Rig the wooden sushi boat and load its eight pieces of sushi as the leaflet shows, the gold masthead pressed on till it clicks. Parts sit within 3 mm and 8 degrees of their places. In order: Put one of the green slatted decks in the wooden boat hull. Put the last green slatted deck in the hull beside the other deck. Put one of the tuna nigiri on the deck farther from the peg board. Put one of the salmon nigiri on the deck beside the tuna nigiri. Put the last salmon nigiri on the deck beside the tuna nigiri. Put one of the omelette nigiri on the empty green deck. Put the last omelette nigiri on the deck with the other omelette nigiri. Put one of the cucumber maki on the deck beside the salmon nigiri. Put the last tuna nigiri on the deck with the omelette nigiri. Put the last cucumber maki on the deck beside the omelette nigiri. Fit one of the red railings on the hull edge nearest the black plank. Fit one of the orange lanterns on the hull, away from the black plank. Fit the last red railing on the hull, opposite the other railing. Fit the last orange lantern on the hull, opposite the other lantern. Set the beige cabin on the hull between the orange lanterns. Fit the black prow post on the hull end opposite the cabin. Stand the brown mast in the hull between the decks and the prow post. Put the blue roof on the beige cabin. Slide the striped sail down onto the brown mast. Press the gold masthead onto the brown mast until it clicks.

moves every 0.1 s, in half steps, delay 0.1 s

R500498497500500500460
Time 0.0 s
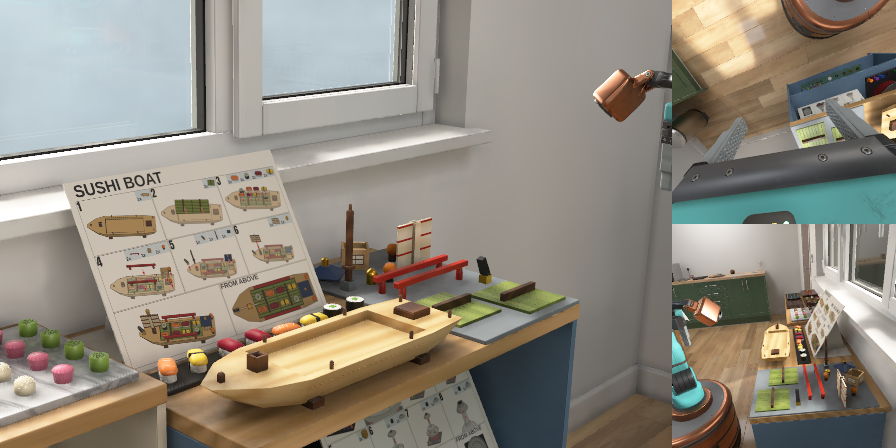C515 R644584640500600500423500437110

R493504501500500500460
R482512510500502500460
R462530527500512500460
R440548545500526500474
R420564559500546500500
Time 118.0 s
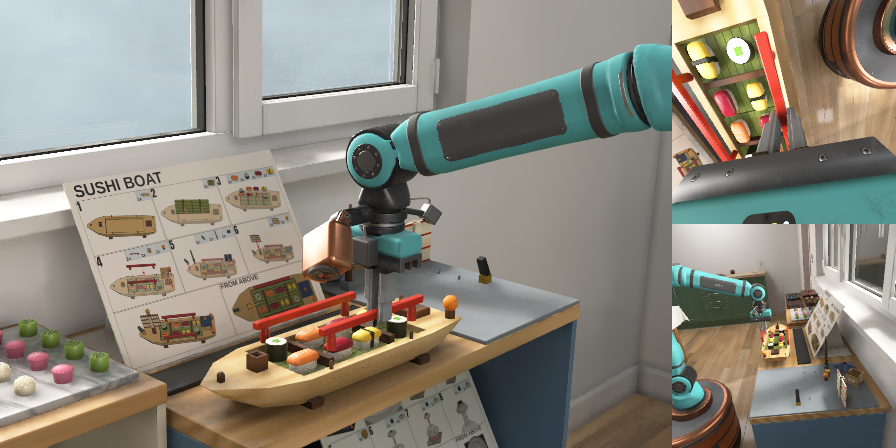C515 R521624590500600500571500430011

R503510500500498500500
R503518500
R503522500
R503526500
R501526499
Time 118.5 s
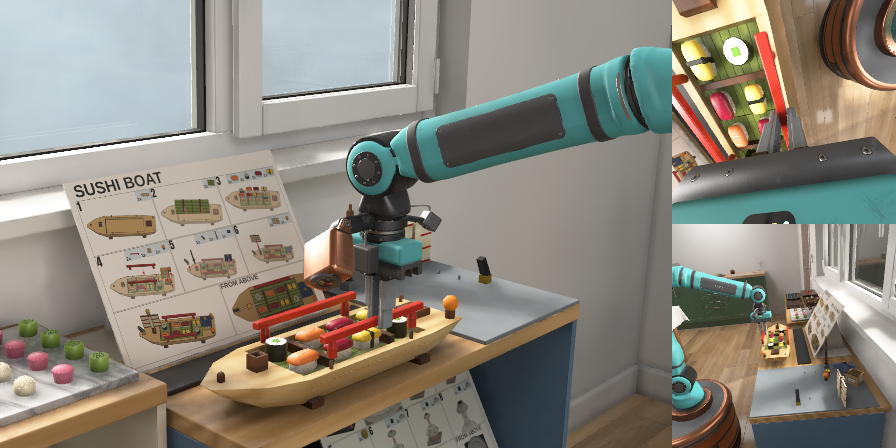C515 R521627590500600500572500430011

R501524499
R501518499
R501512499
hold
hold
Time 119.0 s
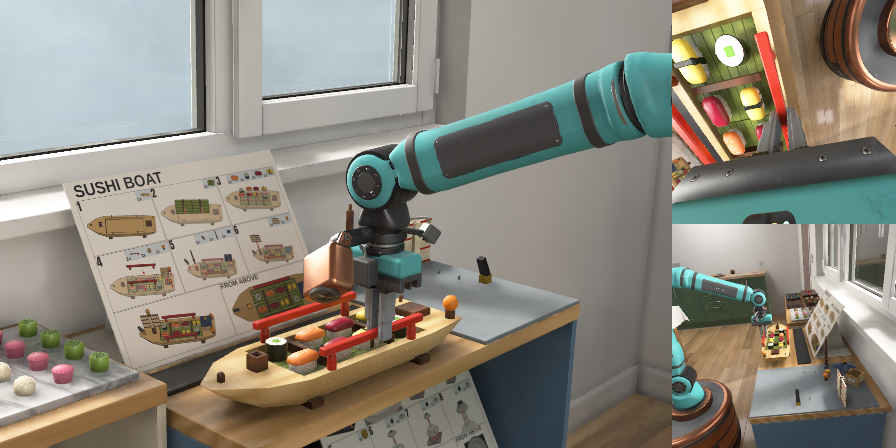C515 R521631590500600500572500430011

hold
R501502499500500500533
hold
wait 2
R503488500
R501472501
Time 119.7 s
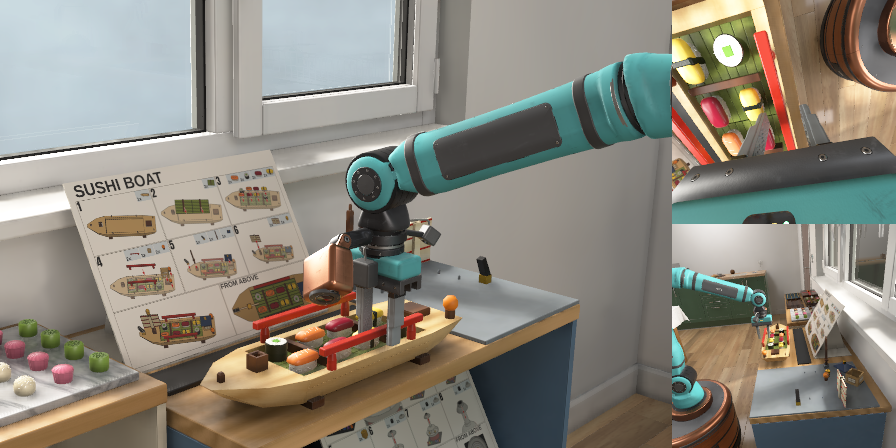C515 R521632590500600500572500430044

R506460514
R513456538
R522466571500498500500
R531482602
R536496625500496500500
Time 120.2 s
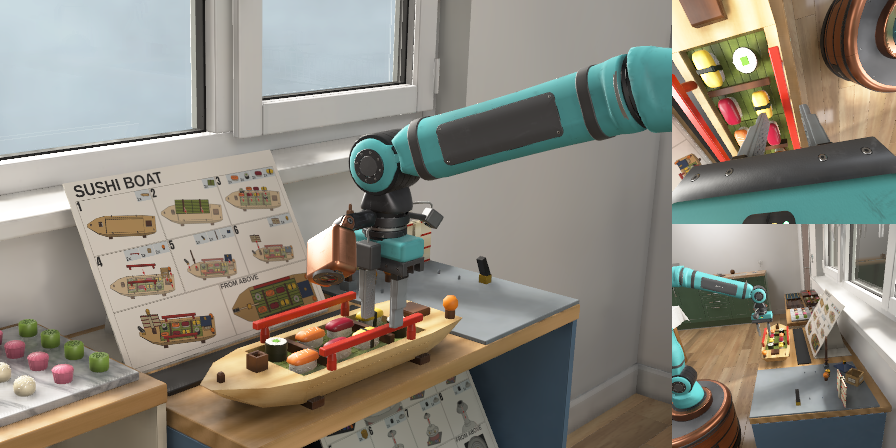C515 R522626595500600500572500431044

R540504637500496500500
R539508642500494500500
R537510643503494500500
R533510644503494500500
R529510646503494500500
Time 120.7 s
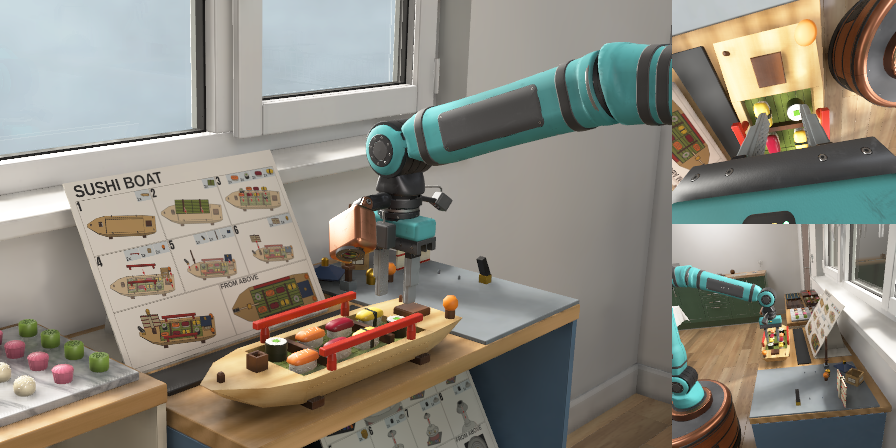C515 R529626621500600499574500433044

R522508647501494499500
R518508649501494499500
R512508649501492499500
R508508647
R502508647501494499500
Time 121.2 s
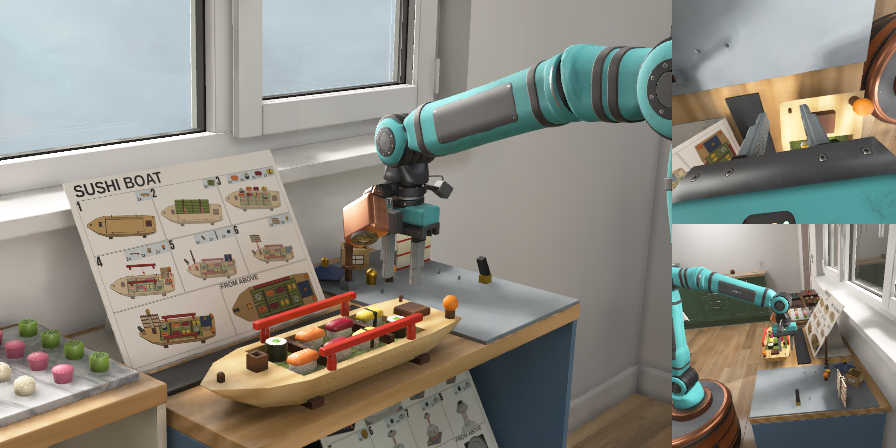C515 R533628651500600499577500436044

R499508647503494500500
R499506647503494500500
R499506647503494500500
R498508646500494500500
R498512643
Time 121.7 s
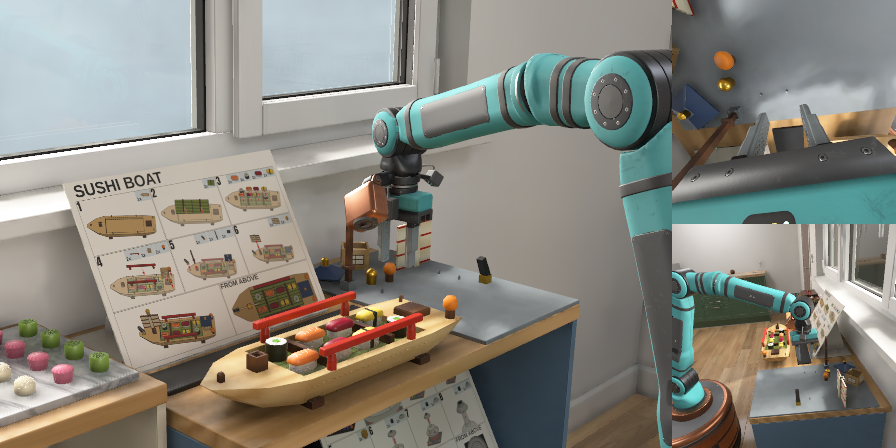C515 R532630681500600500580500440044

R498518623500496500500
R498524589
R500522554
R500514525503500500500
R500504508
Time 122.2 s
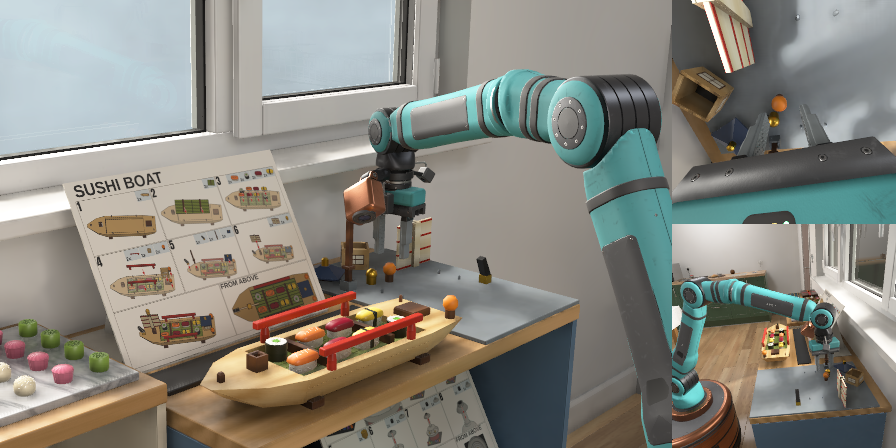C515 R532634703500600499581500442044

hold
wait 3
R499498496
hold
R497496497
R497496497
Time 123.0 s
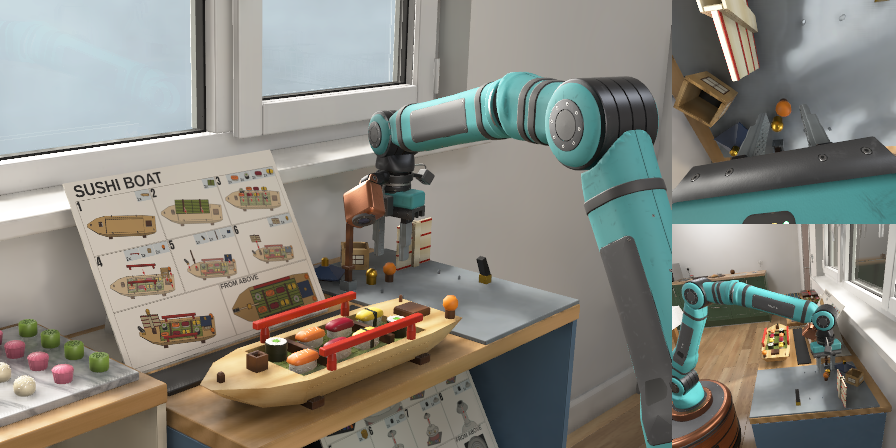C515 R532635705500600500581500442044

hold
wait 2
R500508497
R497520497
R497534497
R497544497
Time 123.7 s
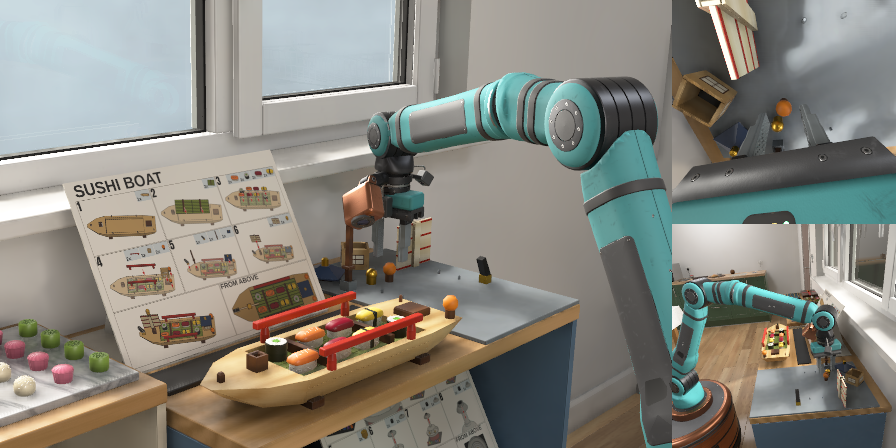C515 R531636704500600500581500442044

R500540497
R500532497
R500518497
hold
hold
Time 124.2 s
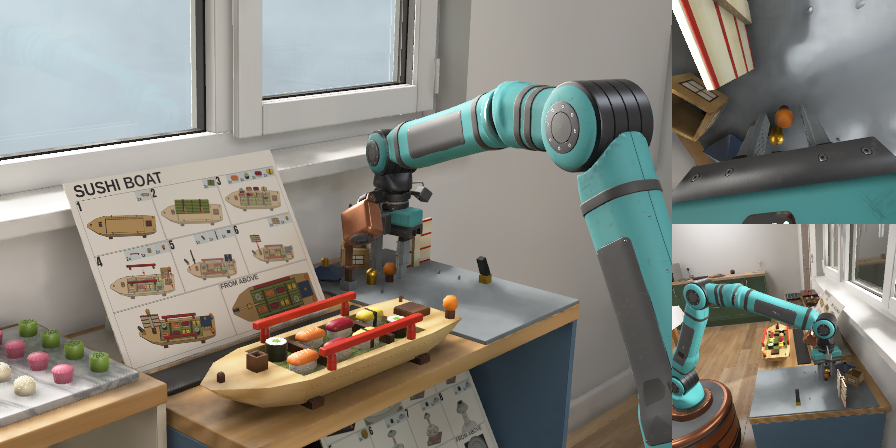C515 R531644704500600500581500442044

hold
hold
R501498499500500500495
hold
R501496499500500500495
R500496497
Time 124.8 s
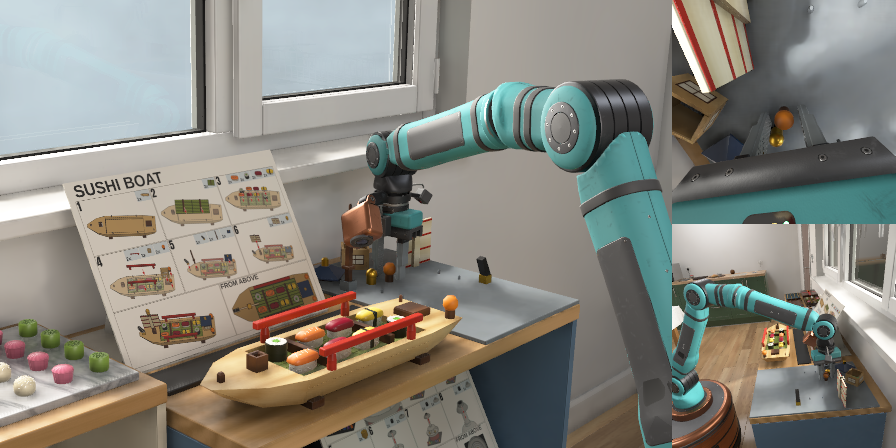C515 R531645704500600500581500442039

R500496497500500500495
hold
R499498499500500500495
hold
R499496499501500499495
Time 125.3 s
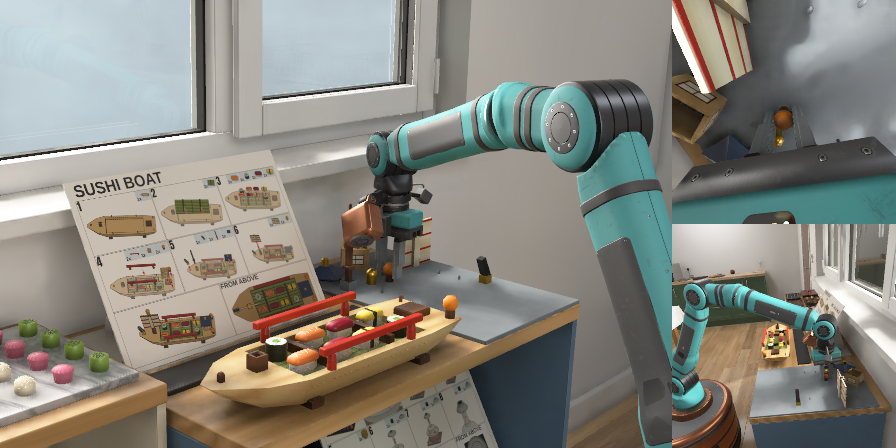C515 R531645704500600500581500442024

R500496497
R500496497500500500495
hold
R500490497
R500478497500500500504
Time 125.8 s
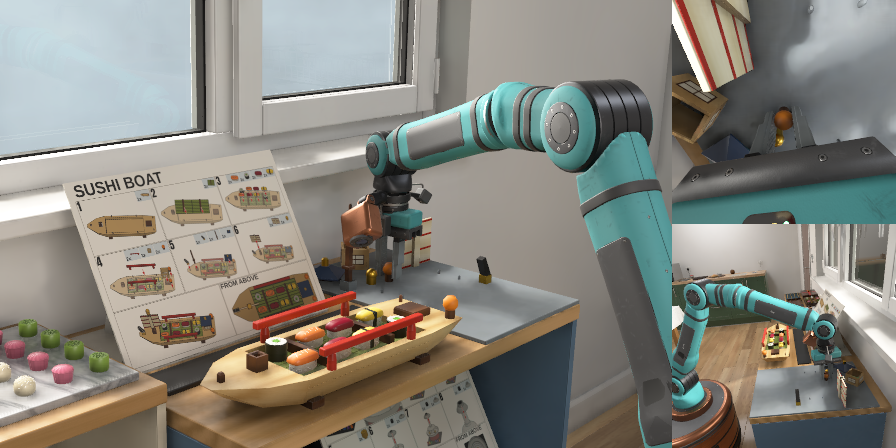C515 R531645704500600500581500442023

R500460486500498500500
R500442466500494500500
R502434439500490500500
R500436412501484499500
R501446390500480500500
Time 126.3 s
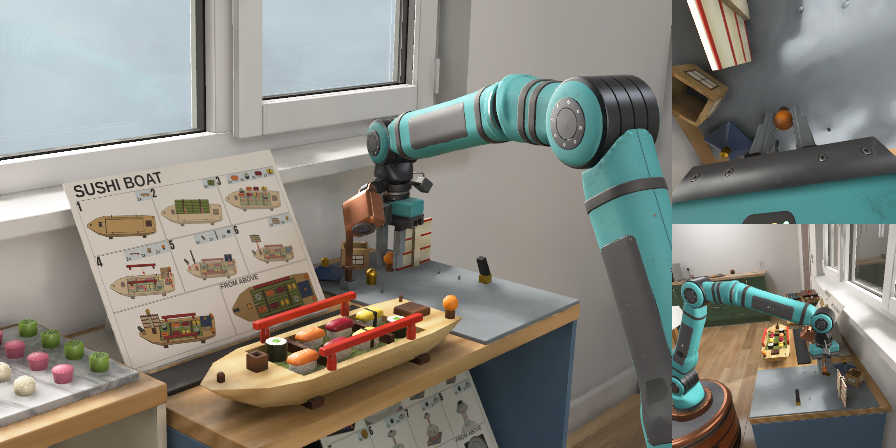C515 R531637700500600500583500444023

R501456376500476500500
R502466368500474500500
R502472366500474500500
R502478363500474500500
R501480361500474500500
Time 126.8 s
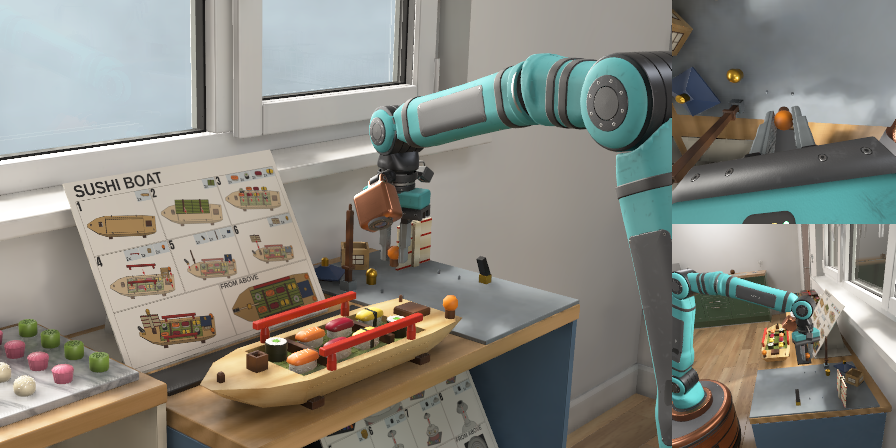C515 R532629677500600501590500457023

R504484364499474499500
R502488368497478500500
R502496388497484500500
R502508417499490501500
R502512448
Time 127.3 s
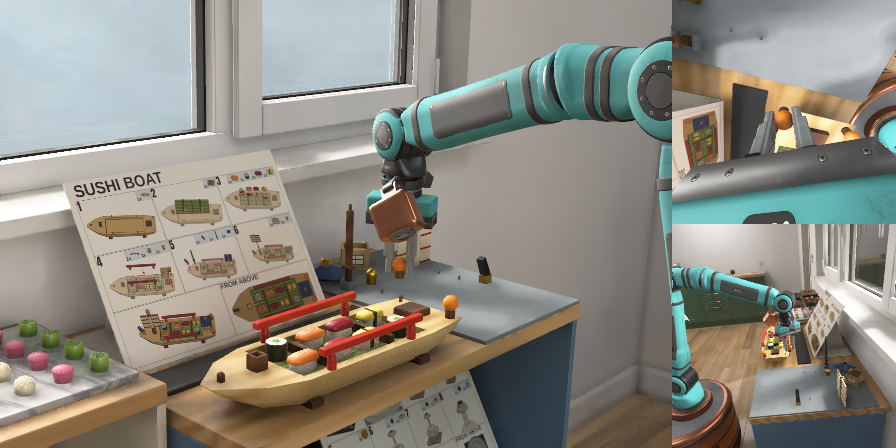C515 R532626651500600500596500473023

hold
R500504489
hold
hold
hold
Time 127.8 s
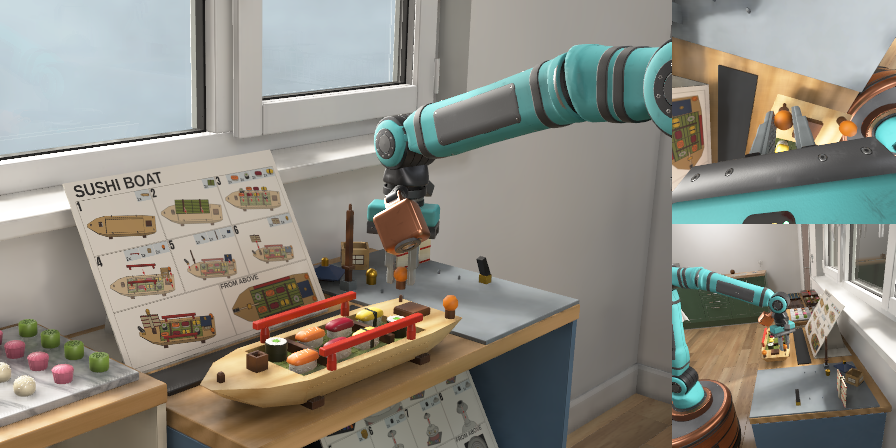C515 R532628645500600500597500475023

hold
hold
R503498500
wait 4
R501500499
R500506497
R500512497
R500518497
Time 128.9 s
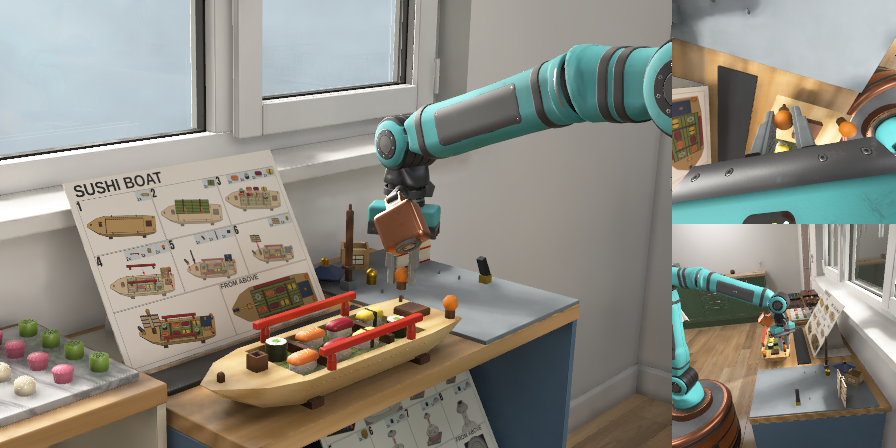C515 R532629645500600500597500475023

R501520499
R501520499
R501518499
R501514499
hold
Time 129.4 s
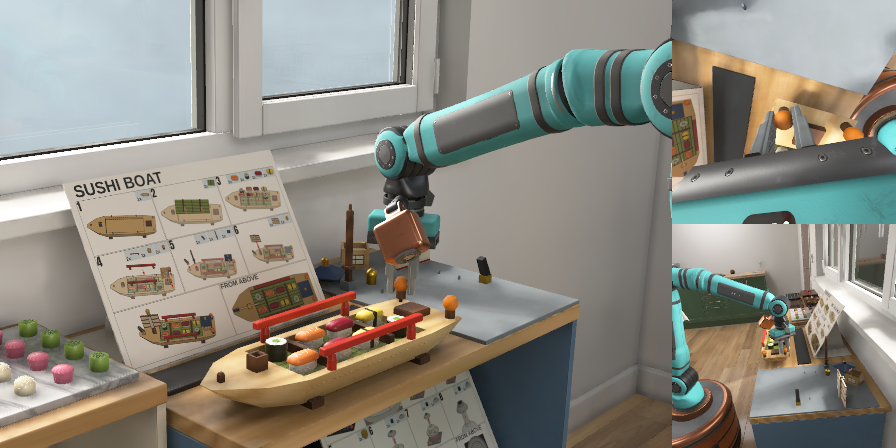C515 R532633645500600500597500475023

hold
hold
hold
R501498499500500500511
hold
hold
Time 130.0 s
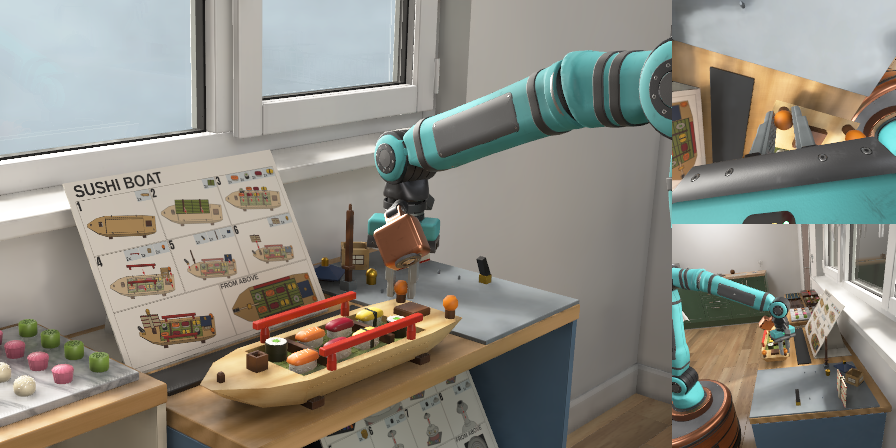C515 R532634645500600500597500475026

hold
R500490497
R500476497
R500456503
R500436514501498499500
R497432540504496499500
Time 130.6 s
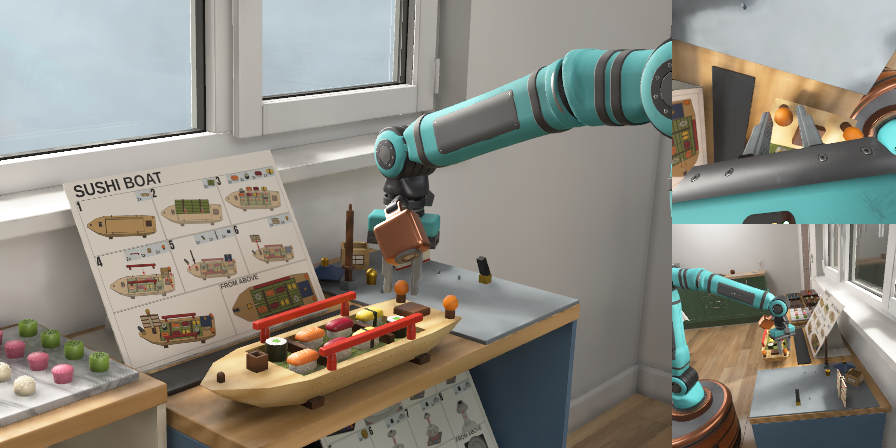C515 R532632645500600500597500475034

R493444575507494499500
R488462607510492499500
R485480630513488496500
R485490639516486496500
R485496641518484496500
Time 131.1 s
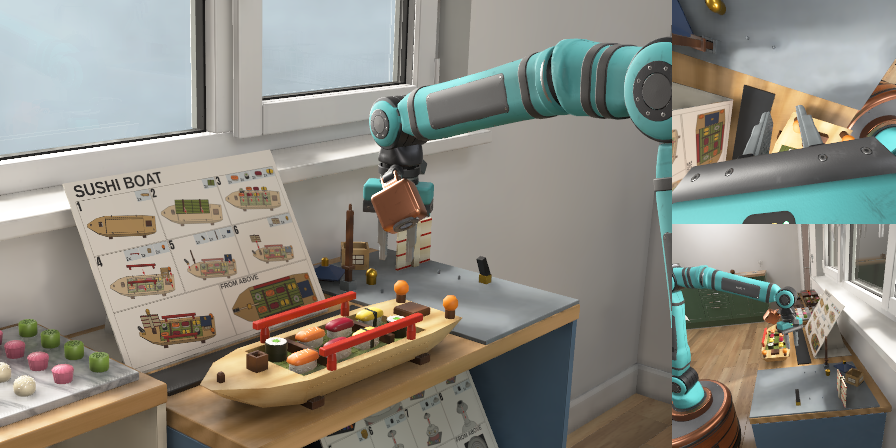C515 R530622660501600504598500479034

R484498643520484497500
R484500646520484497500
R484502646520484497500
R482504644521484499500
R484508643520484500500
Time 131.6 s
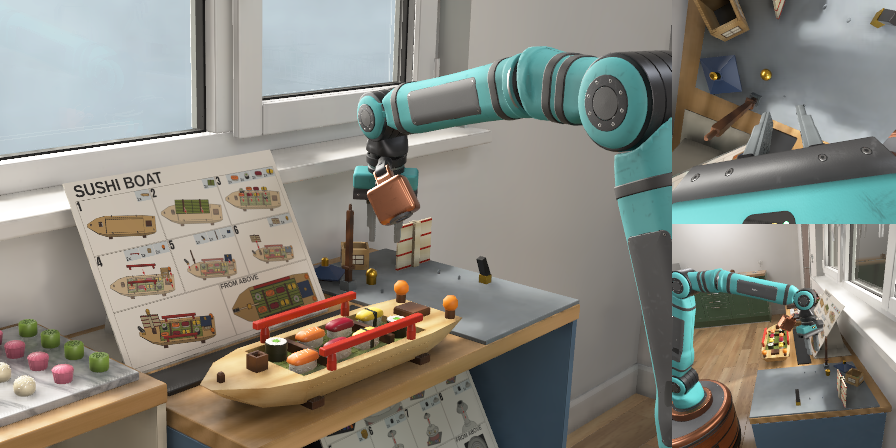C515 R527622689502599516600500490034

R484512643520484500500
R484522637518486499500
R485536627516488499500
R488544605511492500500
R494544574508494500500
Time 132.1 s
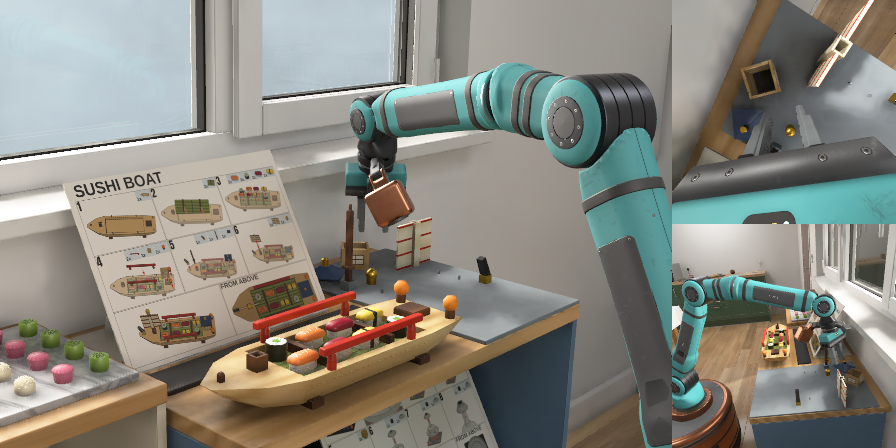C515 R523626716500596528600500500034

R497534542
R498518518
hold
hold
hold
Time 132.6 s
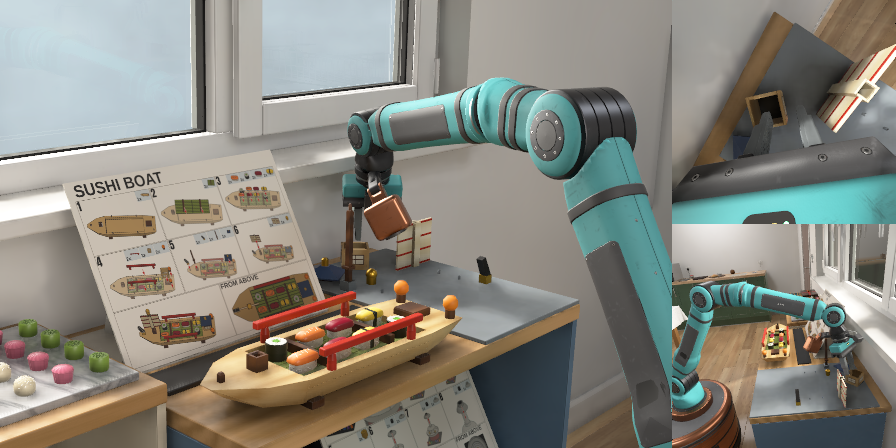C515 R522632727499595531600500503034

R497508500500500500495
R494516503
R496528507
R497534508500500500495
R499532510
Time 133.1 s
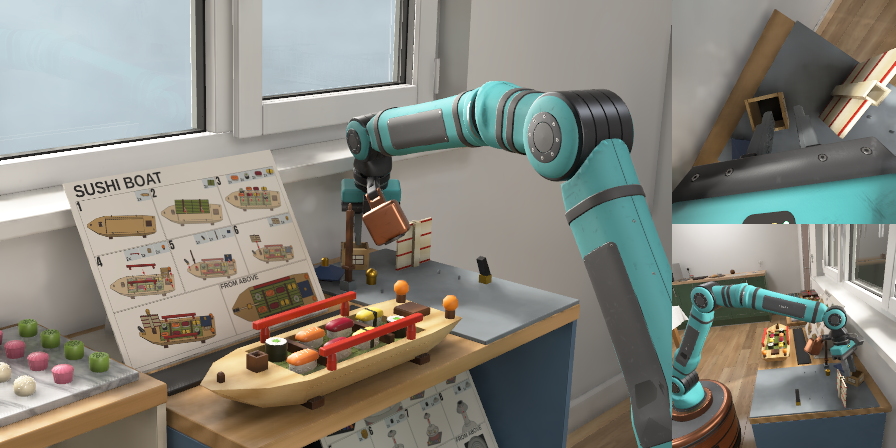C515 R522635728499595531600500503024

R499526507501500501494
R500514503
hold
hold
hold
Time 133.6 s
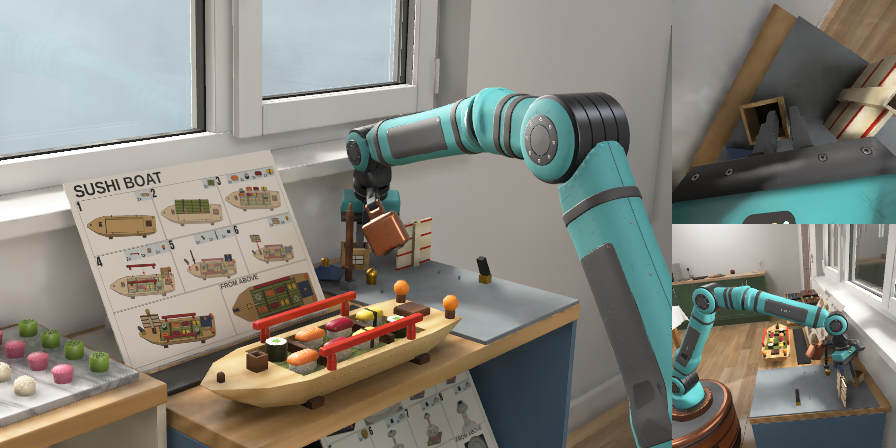C515 R522640729499595531600500503018

R500498500500500500482
hold
hold
hold
R503490494
R506478492
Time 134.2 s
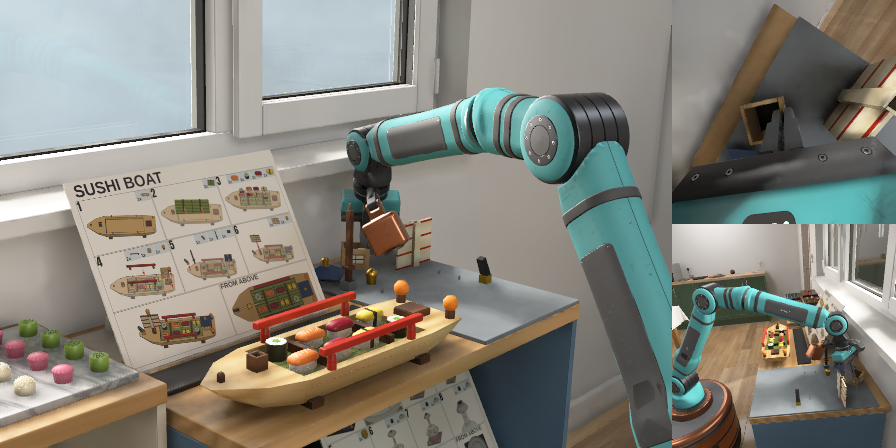C515 R522640729499595531600500503004

R516460473500504500500
R527440448500510500500
R536430420500520500500
R537428396500526500500
R536432380499530499500
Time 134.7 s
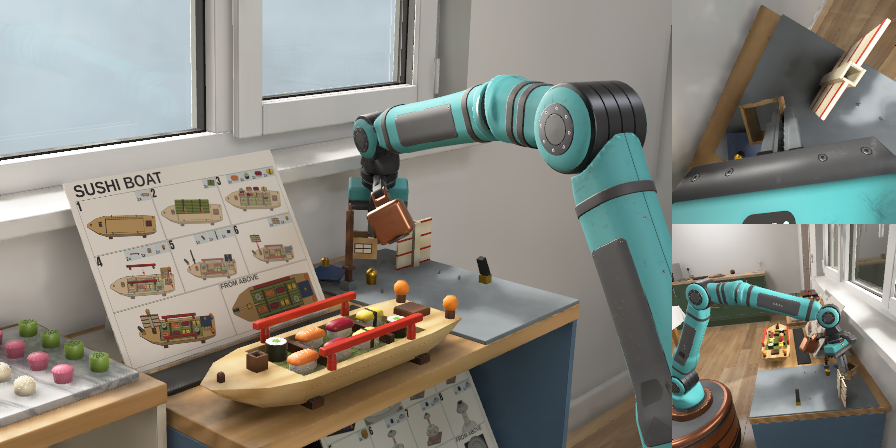C515 R526631721501595531600501497004

R535440373499532499500
R535444370499532499500
R536448369500532500500
R532450367500530500500
R532452364500532500500
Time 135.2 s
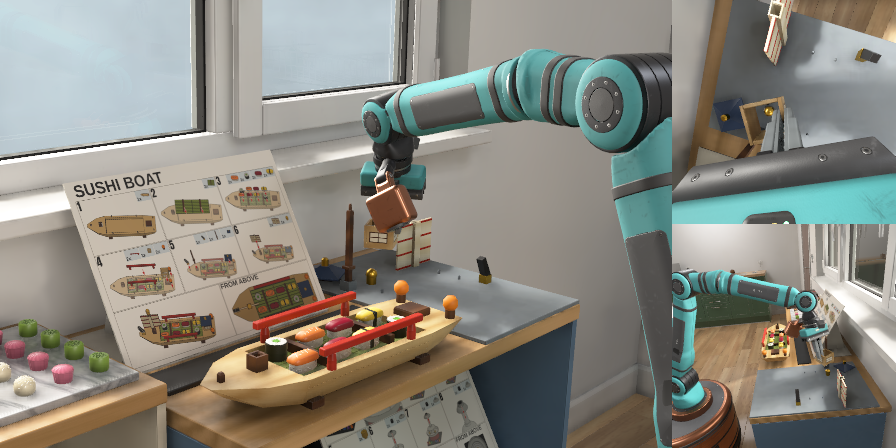C515 R533620696508595531597500475004

R530458363497532500500
R526462362497532500500
R525468360497532500500
R523474359500532500500
R522480357500530500500
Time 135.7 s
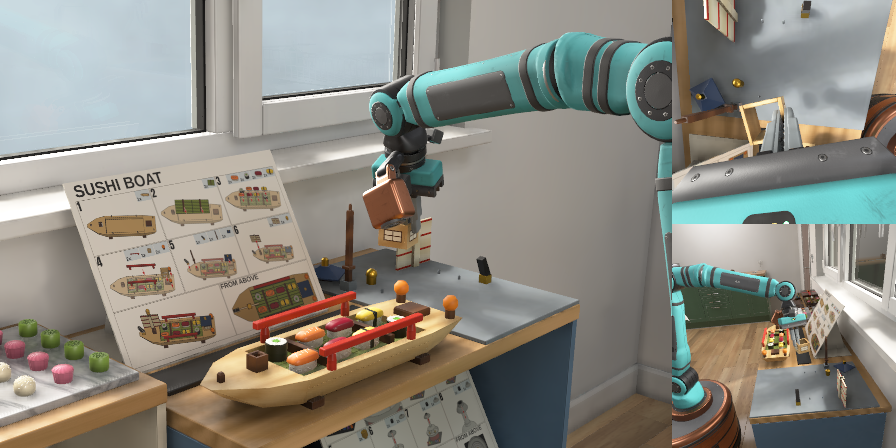C515 R539613669514595528589500454004

R519486357500530500500
R513498357499528501500
R508510357497528500500
R502530366497526500500
R494552380499522499500
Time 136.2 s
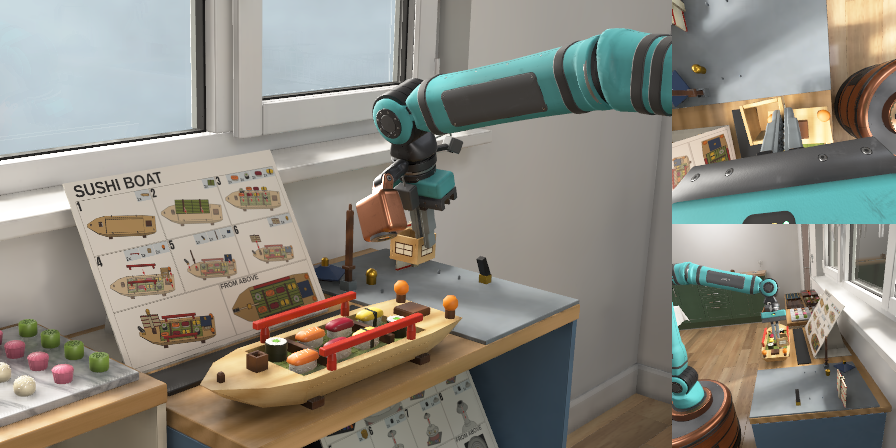C515 R542612641519595525578500437004

R491564408500518500500
R492562443
R496546470
R499526487
hold
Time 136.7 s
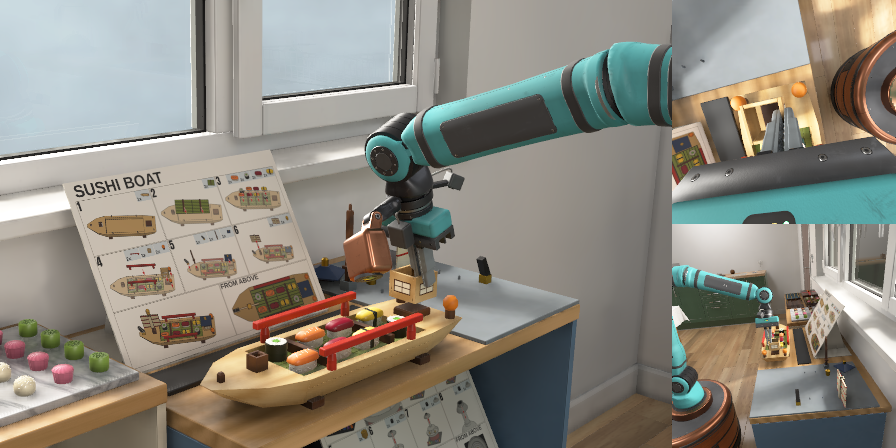C515 R541623626522595523572500430004

hold
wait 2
R501502499
R501510499
R501520499
R501526499
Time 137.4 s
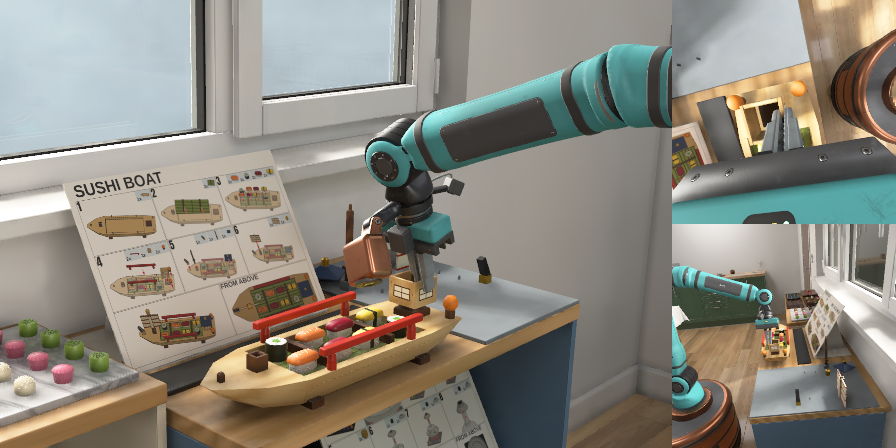C515 R541625626522595522572500430004

R501526499
R501520499
R501512499
hold
hold
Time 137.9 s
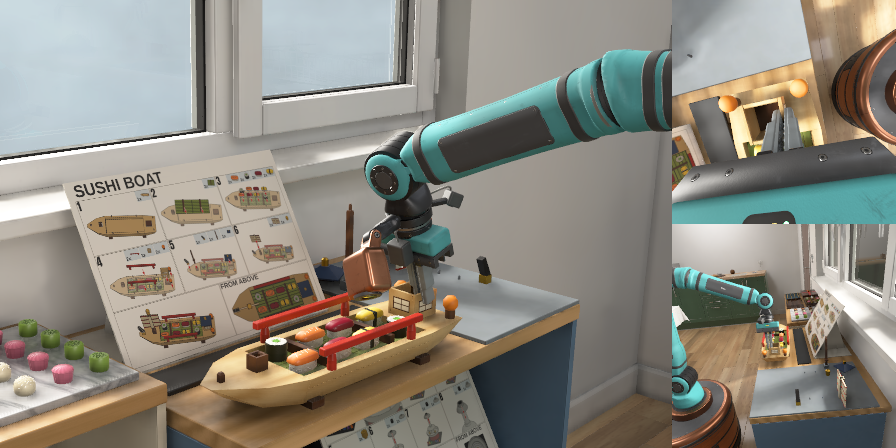C515 R541629626522595522572500430004

hold
R500500500500500500514
hold
hold
R501498499
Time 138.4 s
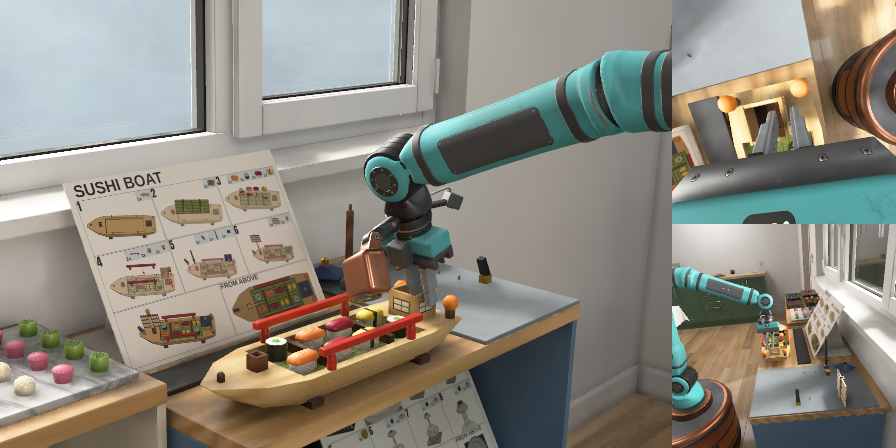C515 R540630626522595522572500430018

R500488497
R496474493
R499460499
R506454514
R521460544497500503500
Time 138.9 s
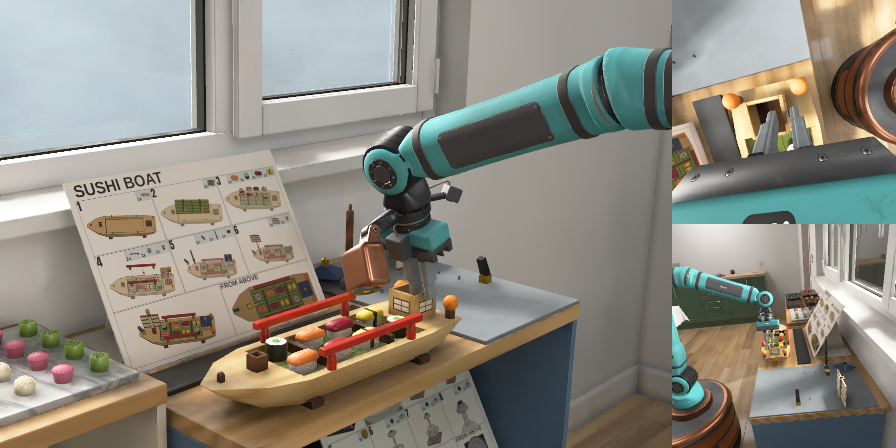C515 R540626626522595522572500430018

R539474579496500504500
R553490608493500507500
R560500623490500510500
R563506629489500511500
R564506630489500511500
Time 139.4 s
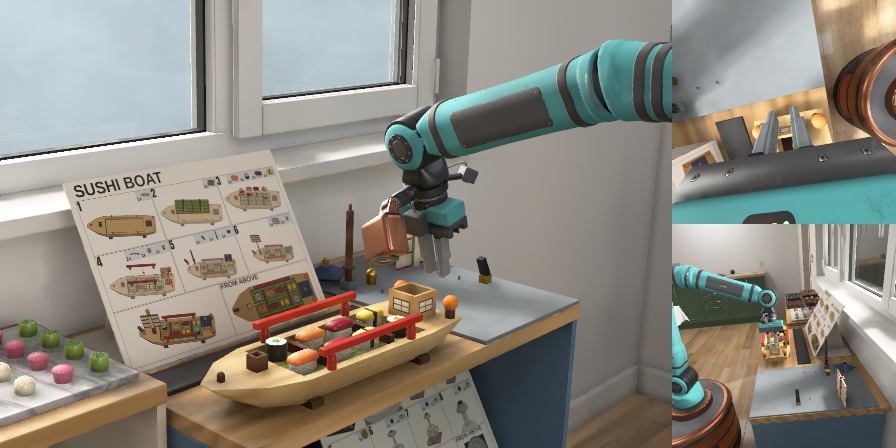C515 R548623644518597518572500430018

R564508630489500511500
R564508630490500513500
R564508630490498513500
R564508630490498513500
R564506630489498511500
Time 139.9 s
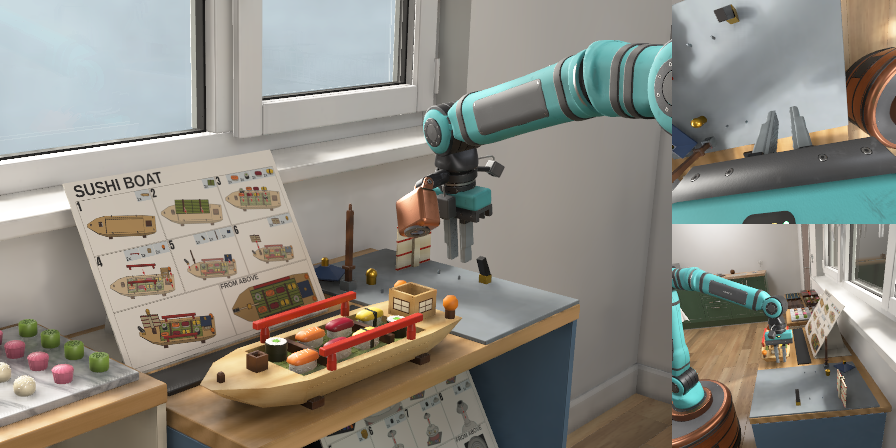C515 R560625670509599509572500431018

R564506630489500511500
R563508629489500511500
R560512626491500508500
R553518608494500506500
R539524579
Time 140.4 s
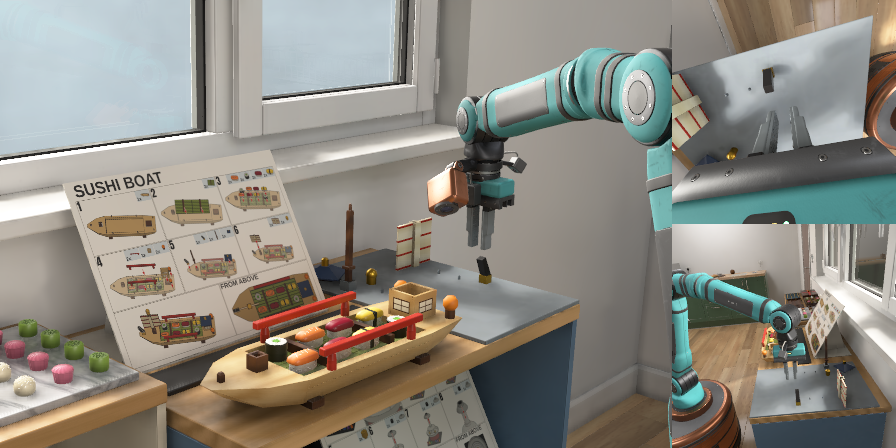C515 R572627696501600501572500431018

R525522548500500503500
hold
hold
hold
R501498499
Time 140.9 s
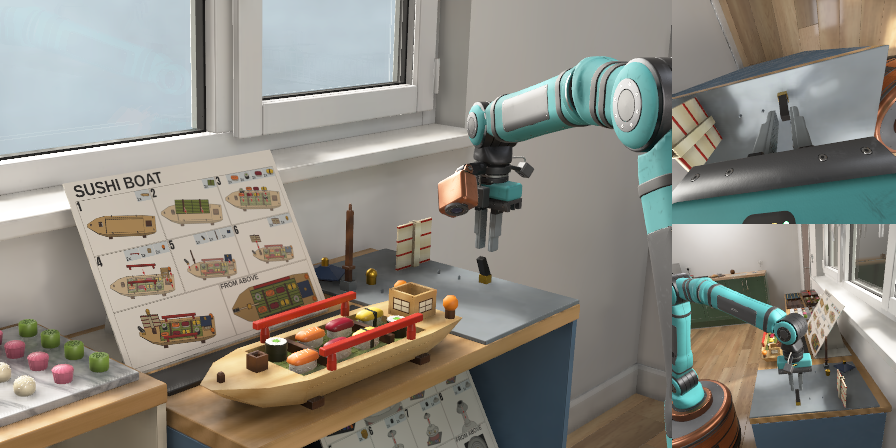C515 R576631705500600500572500431018

hold
hold
R500496497500500500518
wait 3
R499502499
R497510497500496500500
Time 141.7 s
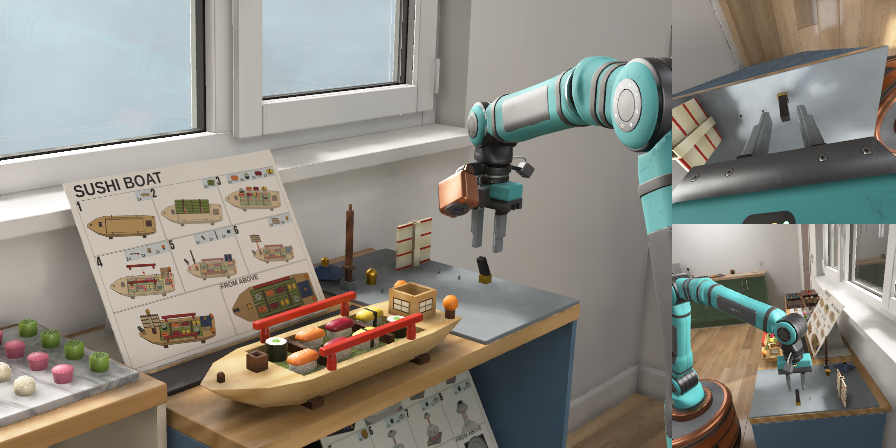C515 R577630705500600500572500431036

R497522497500494500500
R497532497
R499540499
R499542499
R500538497
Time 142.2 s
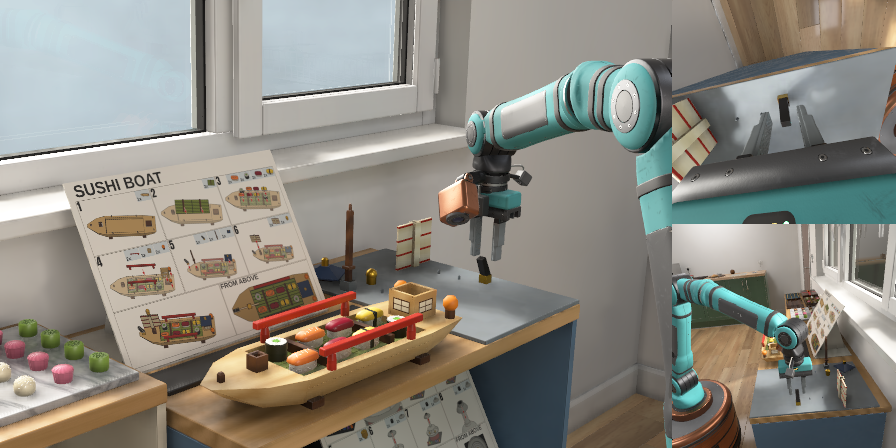C515 R576635705499600500574500433036

R500530497
R500520497
hold
hold
hold
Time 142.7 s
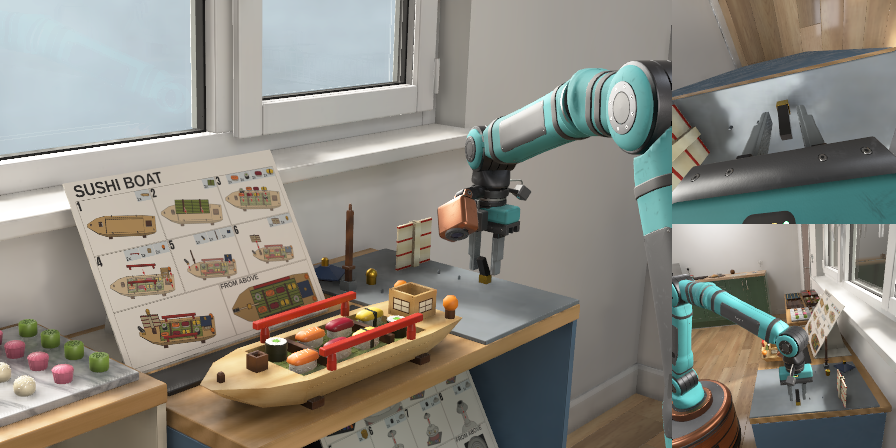C515 R576642705500600500574500433036

hold
R500498497501500499493
hold
hold
R499496499500500500493
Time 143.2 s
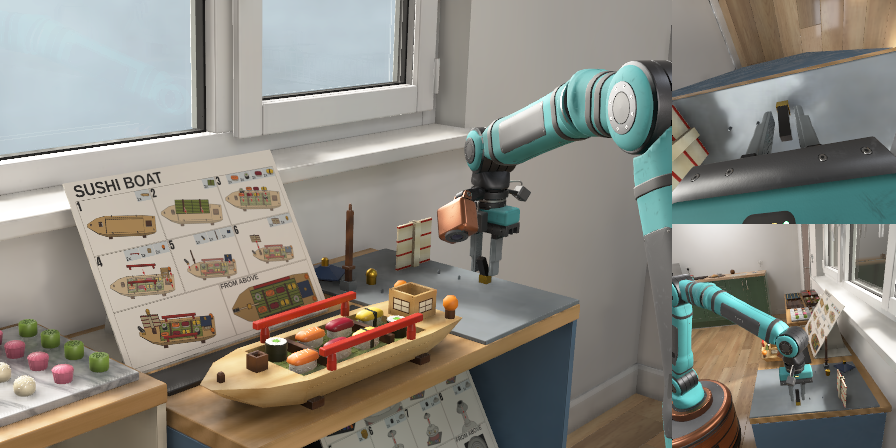C515 R576642705500600500574500433029

hold
R499496499500500500493
hold
R500496497500500500494
hold
